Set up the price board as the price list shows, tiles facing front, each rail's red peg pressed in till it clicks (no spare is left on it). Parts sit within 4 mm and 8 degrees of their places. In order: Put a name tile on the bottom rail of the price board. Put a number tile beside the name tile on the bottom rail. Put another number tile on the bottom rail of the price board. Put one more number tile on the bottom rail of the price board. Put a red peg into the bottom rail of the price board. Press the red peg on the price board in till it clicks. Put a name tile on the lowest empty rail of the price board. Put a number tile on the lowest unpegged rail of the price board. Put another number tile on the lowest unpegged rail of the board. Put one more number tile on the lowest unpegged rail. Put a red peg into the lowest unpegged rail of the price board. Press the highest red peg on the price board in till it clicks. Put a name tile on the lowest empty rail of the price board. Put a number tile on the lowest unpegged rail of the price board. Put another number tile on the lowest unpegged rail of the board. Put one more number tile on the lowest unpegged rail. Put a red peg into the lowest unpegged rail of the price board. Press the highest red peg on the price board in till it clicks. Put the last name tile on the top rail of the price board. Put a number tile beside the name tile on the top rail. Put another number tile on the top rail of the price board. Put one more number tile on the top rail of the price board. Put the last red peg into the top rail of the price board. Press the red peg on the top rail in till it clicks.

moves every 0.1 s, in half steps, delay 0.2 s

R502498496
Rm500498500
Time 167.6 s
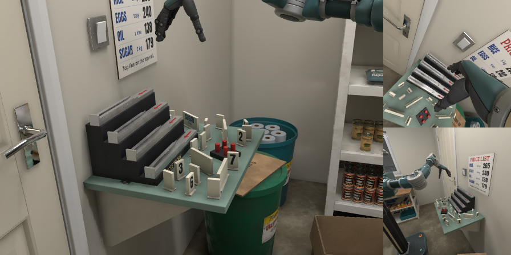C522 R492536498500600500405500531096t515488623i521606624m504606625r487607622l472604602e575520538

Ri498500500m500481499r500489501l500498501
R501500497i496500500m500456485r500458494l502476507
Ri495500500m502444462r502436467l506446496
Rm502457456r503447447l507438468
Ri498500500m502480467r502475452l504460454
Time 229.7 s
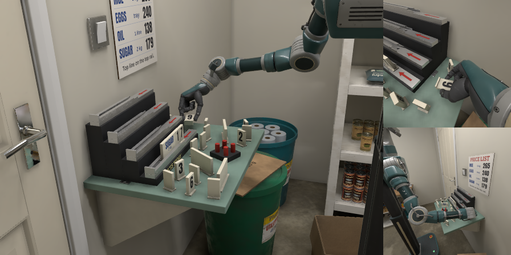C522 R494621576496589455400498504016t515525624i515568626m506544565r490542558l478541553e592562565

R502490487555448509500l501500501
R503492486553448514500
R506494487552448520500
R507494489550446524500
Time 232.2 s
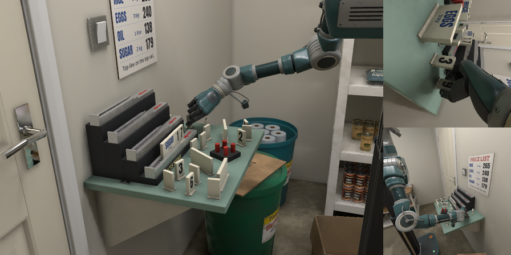C522 R495624575429565527466502406016t516525625i515568626m506544566r490542559l479541554e608563563

hold
R502502499t500505499i500495499
Rt500502500i500498500
Rt500499500i500501500
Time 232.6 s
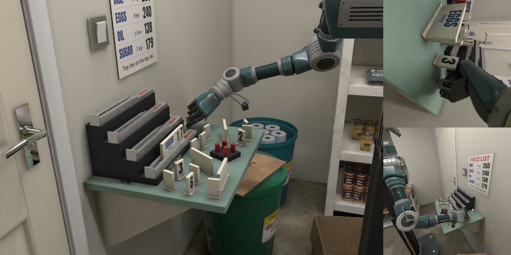C522 R495625575429565527466502406016t515525625i515568626m506544566r490542559l479541554e608564563

Rt501498500i501501500
R501500497t501498500i501502500
Rt500497500i500502500
R501496497t500495500i500506500m500500501r500500501l500500501
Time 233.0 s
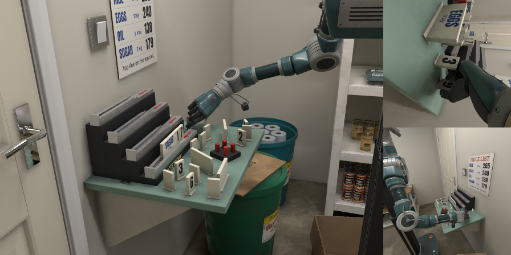C522 R495626575429565527466502406018t515523625i515570626m506544567r490542559l479541554e608564563

R501490497t500493500i500508500m500499504r500499503
R501478497i500506499m500500505r500499505l500500503
R501466497t500497500m500500505r500499505l500500503
R503458498m500500504r500499503l500500502e514480522
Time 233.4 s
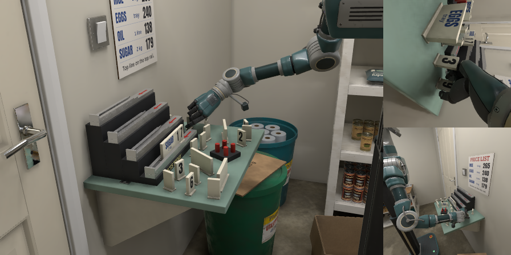C522 R495625575429565527466502406027t516518625i515576626m506543569r490541561l478541554e608563563

R503458498r500500502l500500502e512478523
R501472497
Rr500500501
R500496496l500499501
